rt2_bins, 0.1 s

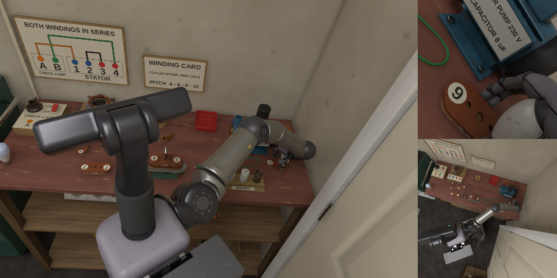R 174 -691 21, 0 0 -100, 92 -39 0, 58, tips 13 4 105, 20 74 106, 5 74 105, -8 34 55. Base. Camera -233 101 921, 52 -48 -71, -58 -81 12

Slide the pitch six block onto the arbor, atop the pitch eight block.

0 128 128 128 128 128 128 78 128 131 128 128 126 128 128 125 128 128 128 128 128 128 128
